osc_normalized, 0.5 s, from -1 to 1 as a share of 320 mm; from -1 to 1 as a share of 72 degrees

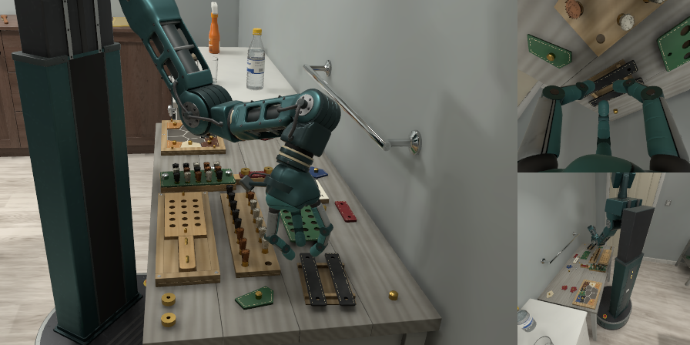R 562 -143 75, 22 6 -97, 51 84 16, 33, tips 0 -25 152, 22 12 152, -21 12 152. Base. Camera 821 -853 576, -40 81 -43, 89 46 5

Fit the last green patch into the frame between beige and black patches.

[-0.110, -0.242, -0.081, -0.039, 0.156, 0.069, 0.56, 0.000, 0.000, 0.000, 0.000, 0.000, 0.000, 0.000, 0.000, 0.000, 0.000, 0.000, 0.000]
